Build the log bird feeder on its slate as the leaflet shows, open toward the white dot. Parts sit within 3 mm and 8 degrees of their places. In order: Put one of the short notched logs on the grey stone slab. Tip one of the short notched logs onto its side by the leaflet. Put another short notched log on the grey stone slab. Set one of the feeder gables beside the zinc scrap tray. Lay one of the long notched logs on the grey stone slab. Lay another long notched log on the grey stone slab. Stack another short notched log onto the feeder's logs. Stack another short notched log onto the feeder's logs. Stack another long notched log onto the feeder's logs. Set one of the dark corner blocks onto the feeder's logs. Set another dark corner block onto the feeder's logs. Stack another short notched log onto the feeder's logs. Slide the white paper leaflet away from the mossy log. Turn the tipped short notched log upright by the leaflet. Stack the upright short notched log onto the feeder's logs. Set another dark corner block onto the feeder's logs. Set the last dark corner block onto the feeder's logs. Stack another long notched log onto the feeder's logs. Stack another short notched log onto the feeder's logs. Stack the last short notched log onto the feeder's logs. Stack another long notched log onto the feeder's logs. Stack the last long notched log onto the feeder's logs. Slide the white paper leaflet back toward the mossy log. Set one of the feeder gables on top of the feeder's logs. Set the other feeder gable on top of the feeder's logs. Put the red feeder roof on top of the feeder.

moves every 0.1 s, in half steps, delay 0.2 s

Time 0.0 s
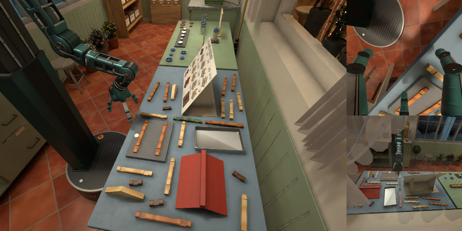C546 R433654410500600500600500493148t500416653i573542653m427542653e391569419

hold
R506498500500496500500t500506500i495497500m505497500
R516494500502490499500t500512500i490494500m510494500
R523490499502484496500t500511500i490494500m510494500
R526488499502482496500t500509500i491495500m509495500
R526486499502480496500t500506500i491495500m509495500
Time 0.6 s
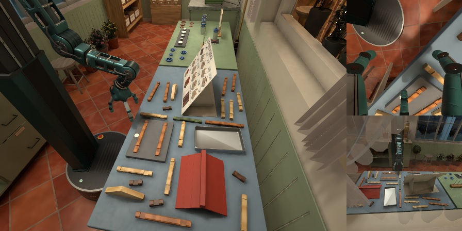C546 R435653410501600501600499500130t500427653i563537653m437537653e392569419

R524486501503478495500t500505500i491495500m509495500
R524486501503476495500t500505500i491495500m509495500
R524484501502474496500t500507500i491495500m509495500
R524484501500472497500t500508500i490494500m510494500
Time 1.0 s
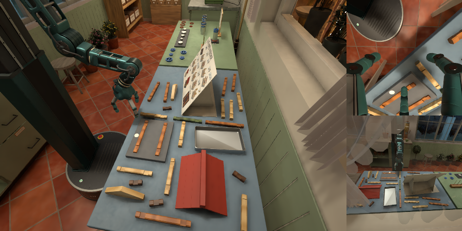C546 R441650410504600504599495516109t500434653i553531653m447531653e394568420

R523484502500472497500t500508500i490494500m510494500
R523484502500472497500t500508500i490494500m510494500
R521482500499472498500t500508500i490494500m510494500
R521482500497470500500t500508500i489494500m511494500
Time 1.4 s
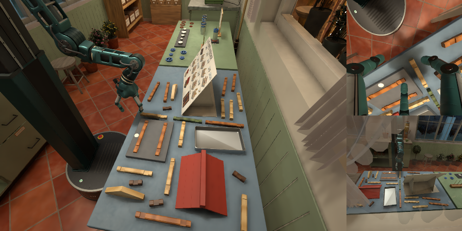C546 R446646410506600505593493535084t500444653i541524653m459524653e396568420

R523482502497470500500t500509500i489494500m511494500
R523484502500470500500t500512500i495497500m505497500
R523482502500468500500t500512500i495497500m505497500
R523482502497468500500t500513500
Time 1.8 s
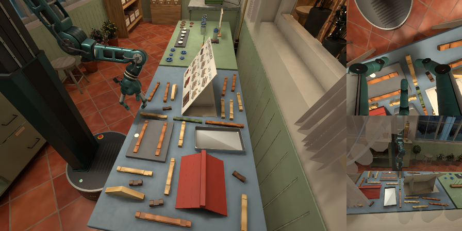C546 R450642410505600505583493555059t500456653i530517653m470517653e398567421

R523482502497470500500t500504499i493496498m507496498
R523482502497470500500t500511496i483490493m517490493
R523482502497470500500t500503499i498499499m502499499
R523482502497472500500t500508498i495497498m505497498
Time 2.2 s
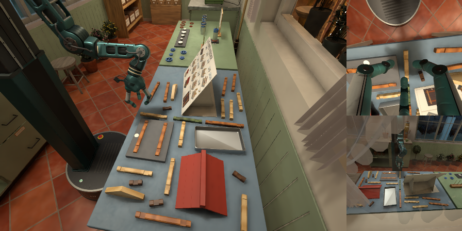C546 R455639411503600505568494573038t500468652i521512651m479512651e400566422

R523482502497472500500t500498502i509505503m491505503
R521482503497472503500
R523482502497474503500
R523482502497474500500
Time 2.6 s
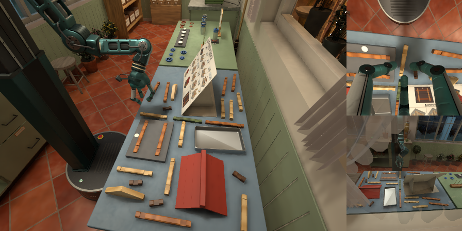C546 R460635411502600503552496586039t500471652i524514651m476514651e402566423

R523482502497476500500
R520482502497478500500
R523480502498480501500
R523480502498480501500
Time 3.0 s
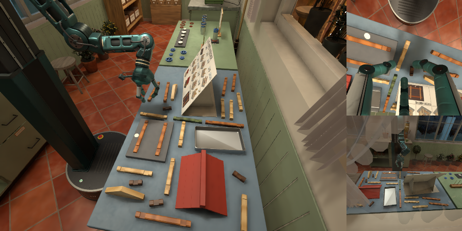C546 R464631412501600501536498593044t500469652i526515652m474515652e405565424

R523482502498482501500
R516486500498488501500
R510490499497494500500
R506496500499498498500
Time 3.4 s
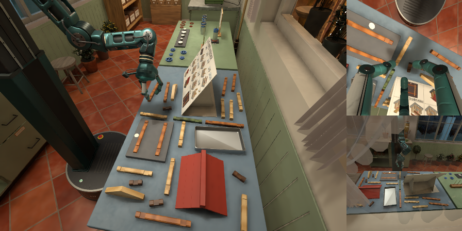C546 R468627412500600500524500597044t500469652i526515652m474515652e407564425

hold
hold
hold
R500504500
R500516500e500516500
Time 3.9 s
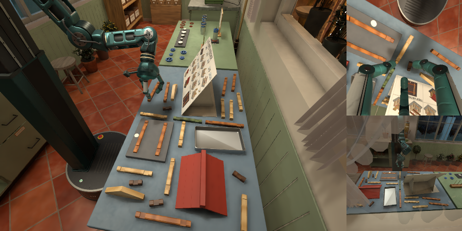C546 R469627412500600500523500597044t500469652i526515652m474515652e407564425

R500532500e500534500
R498546501e500544500
R500554500e500542500
R500550500e500542500
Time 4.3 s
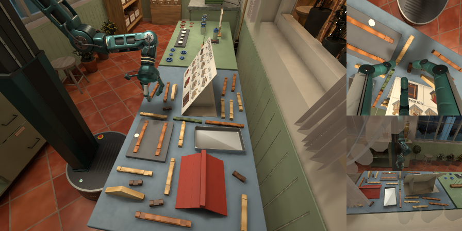C546 R469633412500600500523500597044t500469652i526515652m474515652e408569425

R500544500e500542500
R500538500e500542500
R500540500e500542500
R500540500e500542500
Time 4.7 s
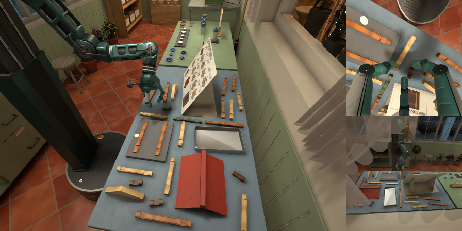C546 R469643412500600500523500597044t500469652i526515652m474515652e408578425

R500540500e500542500
R500534500e499542498
R500520500e499536498
hold
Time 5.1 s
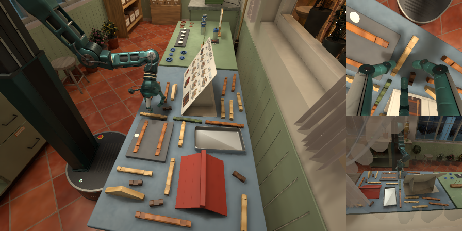C546 R469651412500600500523500597044t500469652i526515652m474515652e408587425

hold
hold
hold
R500502500
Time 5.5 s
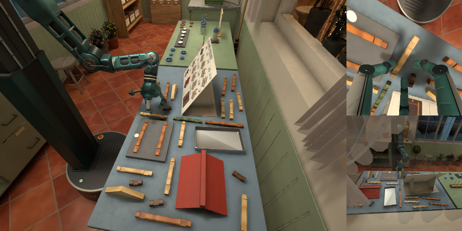C546 R469652412500600500523500597044t500469652i526515652m474515652e407589425

R500508500
R497522500
R496534501t500501500
R496540501t500504499i496498499m504498499
R498538501500498500500t500502500i499499500m501499500
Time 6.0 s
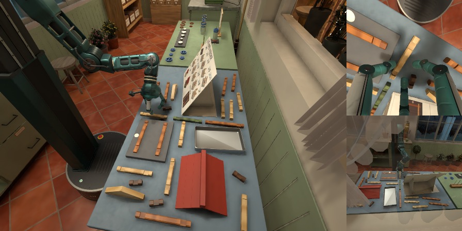C546 R469655412500600500523500597044t500469652i526515652m474515652e407589425

R500532500t500505500i497498500m503498500
R500522500i497499501m503499501
R499514498t500504501
R500508500t500505500i496498500m504498500
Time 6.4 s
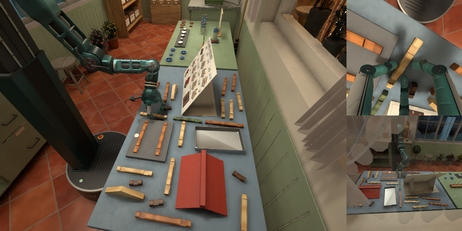C546 R468662412500600500522500597037t500474652i524514652m476514652e409589425

Rt500505500i496498500m504498500
R500500500t500506500i496498500m504498500
Rt500501500i496498500m504498500
Ri501500500m505497500
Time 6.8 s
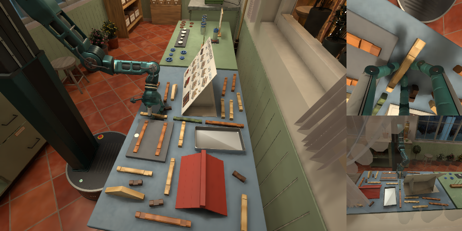C546 R468664412500600500522500597028t500479653i520512653m480512653e409588425

Rt500500499
Rt500504499i497498499m502499499
R500492500t500508497i492496497m505497497
R500476500
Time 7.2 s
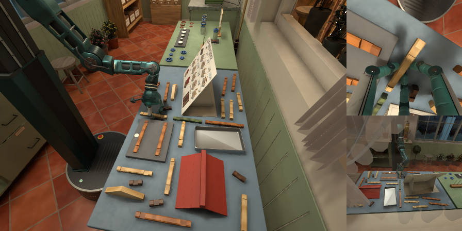C546 R468664412500600500522500597026t500478653i520511653m483510653e409588425

R500462494501500502500i495497498
R503456485503500500500i497498499
R509460464506498500500m503497498
R514470436510496499500
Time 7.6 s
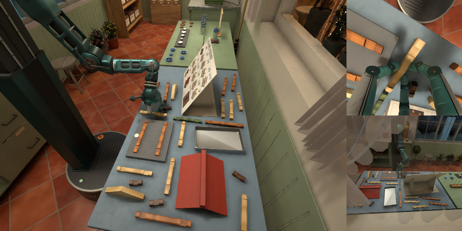C546 R469658411500600500522500597023t500479653i516510652m484509652e407589424

R516484420514494498500m503497498
R512502422513496497500i497497499m503497499
R508512438509496495500i498497499m503496499
R503512461505498496500i498497499m503496499
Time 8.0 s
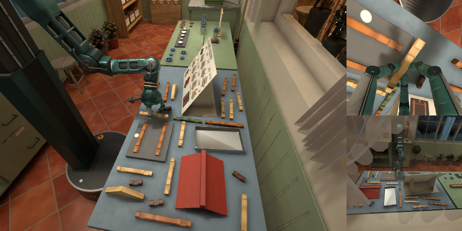C546 R471653398500600509519491598023t500479653i517510652m484509652e409588417

R500506482i498497498m503496498
R500502494i498497499m502496498
Ri498497499m502496498
Ri498497499m502496498
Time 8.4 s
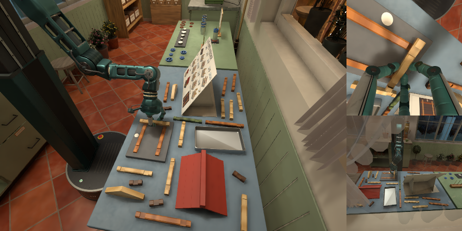C546 R472655391502599512518488598023t500479653i517510652m484509652e410587415

Ri498497498m502496498
Ri498497499m502495499
Ri498497499m502496499
Ri499497499m502496498
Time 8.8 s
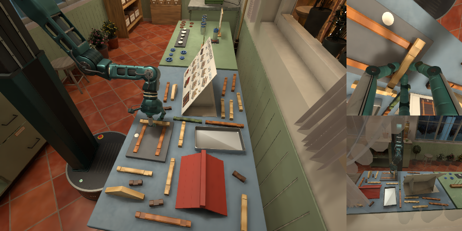C546 R472655391502599512518488598023t500479653i517510652m484509652e410587415

Ri498496499m502496498
Ri499496499m502496499
Ri499496499m502496499
R500504500i499496499m502496499
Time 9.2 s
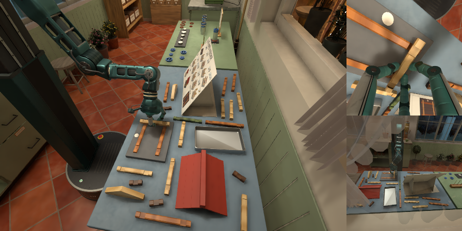C546 R472655391502599512518488598023t500479653i517510652m484509652e410587415

R500508500500498503500i499496499m502496498
R502510499i499496499m502496498
R502510499i499496499m502496499
R500508500i499496499m502496499
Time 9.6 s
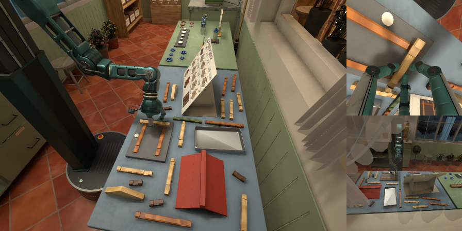C546 R472656391501599512517488598023t500479653i517510652m484509652e411587415

R500506500i499496499m502496499
Ri499496499m502496498
R497500500i499496499m502496498
R499500498i499496499m502496499
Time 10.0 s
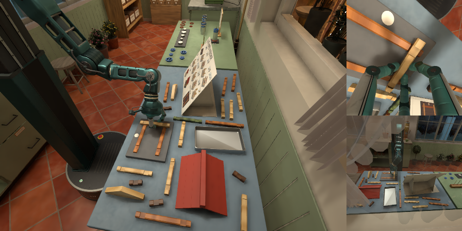C546 R472658391501599512517488598023t500479653i517510652m484509652e411587415

R502502496498498501500i499496499m502496499
Ri499496499m502496499
R500500497500502500500i499496499m502496498
Ri499496499m502496499
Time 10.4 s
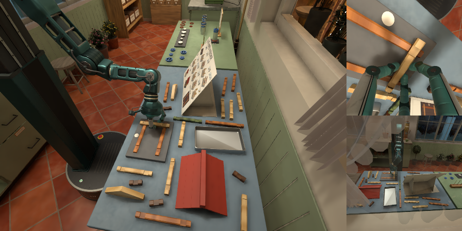C546 R472658390500599511517489598023t500479653i517510652m484509652e411587415

R499502498500500500500i499496499m502496499
R500504500500498500500i499496499m502496499
R500506503i499496499m502496498
R500506503i499496499m502496498
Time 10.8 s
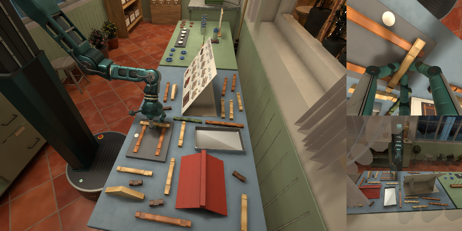C546 R472658390500599511517489598023t500479653i517510652m484509652e411587414

Ri499496499m502496498
Ri499496499m502496499
Ri499496499m502496499
Ri499496499m502496499
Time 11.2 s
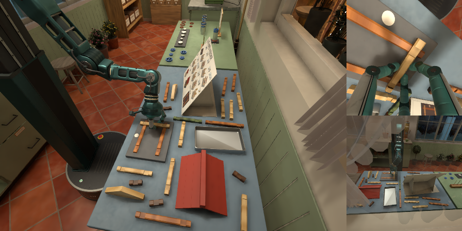C546 R472659390500599511517489598023t500479653i517510652m484509652e411587415

Rt500504499i500498500m501498500
Rt500499500i499500500m500500499
Ri501500500m499500500
Rt500499500i502501500m498501500
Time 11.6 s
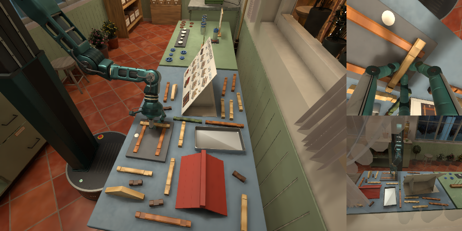C546 R472659390500599511517489598023t500479653i517510652m483510652e411587415

Rt500498500i503501500m498501500
Rm498501500
Rt500497500i502501500m498501500
hold
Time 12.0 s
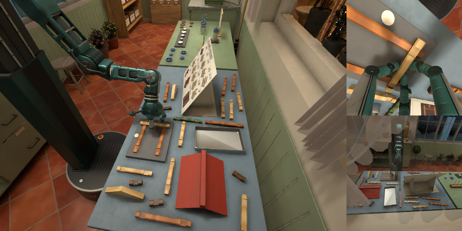C546 R472659391500599511517489598027t500477653i519511652m482511652e411587415

R500494500t500493500i504502500m496503500
R500480500t500490500i506503500m494504500
R502462499t500495500i504502500m496503500
R500446497t500499500
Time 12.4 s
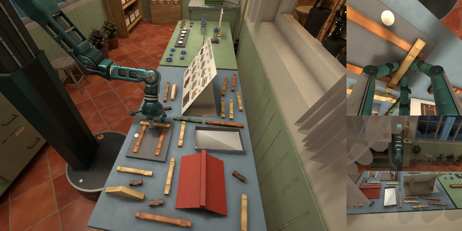C546 R472658391500599511517489598035t500473653i522513652m479512652e411587415

R499442498t500502500m499501500
R498452501i501500500
R500468500
R502482499
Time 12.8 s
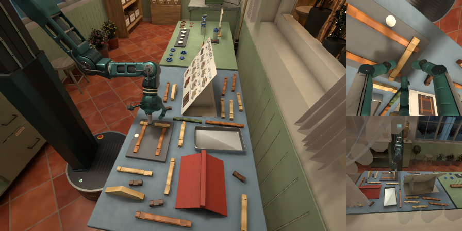C546 R472647390501599511517489598042t500470653i525514652m475514652e410587415

hold
hold
hold
B504500497
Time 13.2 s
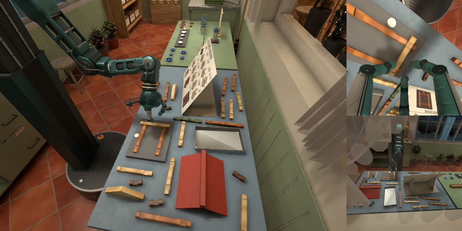C546 R472644390500599511517489598042t500471652i525515652m475515652e410587415

B517500490
B531499481
B540499477
B537499479
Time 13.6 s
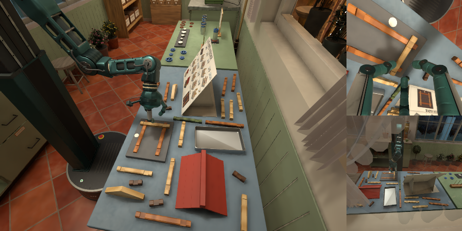C546 R475643388501599511519489598042t500471652i525515652m475515652e416587413

B525500486
R494496502 B512500494
B510500499
B519500499
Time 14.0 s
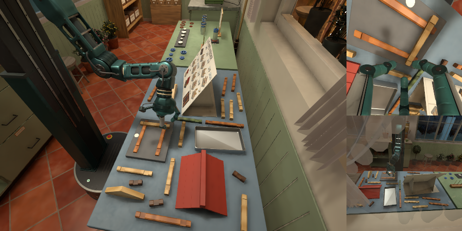C546 R488645380500599512524489596042t500471652i525515652m475515652e427587409

B532500498
B543500497
B552500496
B560500495
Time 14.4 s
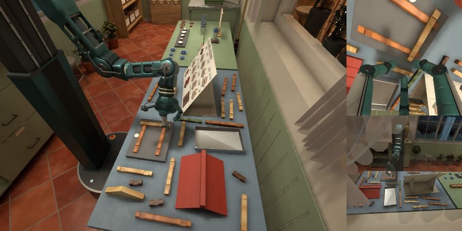C546 R495643379502599511524489596042t500471652i525515652m475515652e439587407

B565500495
B567500495
B567500494
B566499494
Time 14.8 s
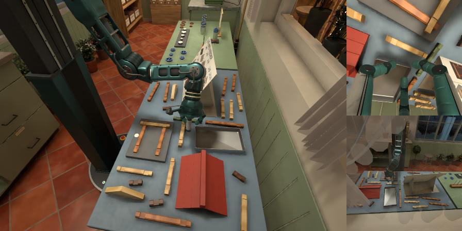C546 R521644373502599511525489596042t500471652i525515652m475515652e465587402

B563499494
B557500497
B549500499
B539500497
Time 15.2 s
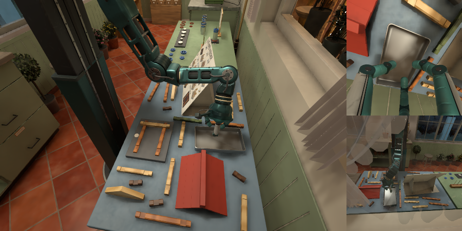C546 R548644367501599511527489596042t500471652i525515652m475515652e491587397

B528500497
B516500499
hold
hold
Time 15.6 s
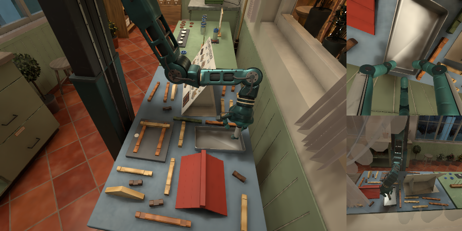C546 R562645363501599511528489595042t500471652i525515652m475515652e503587394

hold
hold
hold
hold
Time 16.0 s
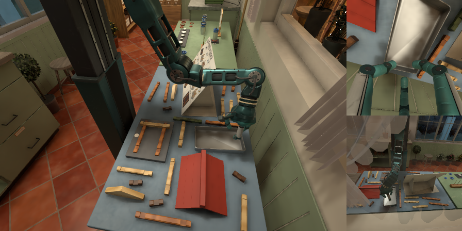C546 R562644363502599511528489595042t500471652i525515652m475515652e503587394

hold
hold
R499502517507506499500
R500506534516516497500
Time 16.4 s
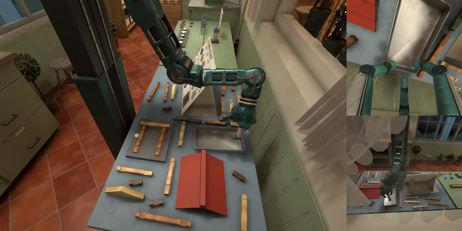C546 R562644363502599511528489595042t500471652i525515652m475515652e503587394

R501512554530528498500
R502516567540540500500
R499516577549550505500
R498514581556556507500
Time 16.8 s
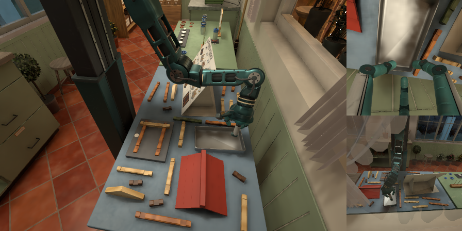C546 R562646372506596526541474588042t500471652i525515652m475515652e504587394

R498516581559556508500
R496520582557554512500
R496524585544546518500
R496524582527536522500
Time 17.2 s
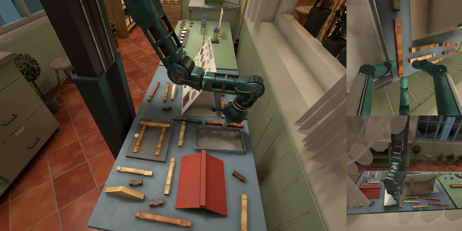C546 R562649390517581556571450550042t500471652i525515652m475515652e504586391

R498520565514522520500
R499514543506512513500
R500506518
R498502507
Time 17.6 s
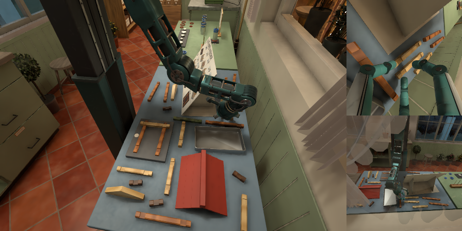C546 R562653405521573565586455523042t500471652i525515652m475515652e505586393

hold
R500500500
hold
hold
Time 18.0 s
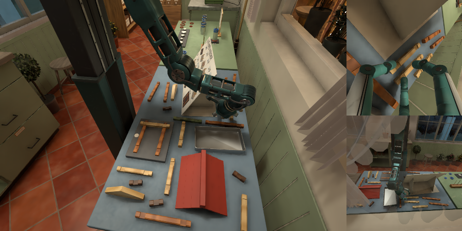C546 R561654407521573565587456522042t500471652i525515652m475515652e505587394

hold
R499514496t500501500i498499500m501499500
R498530494t500505498i494496498m506497498
R499534496t500505500i496498500m504498500
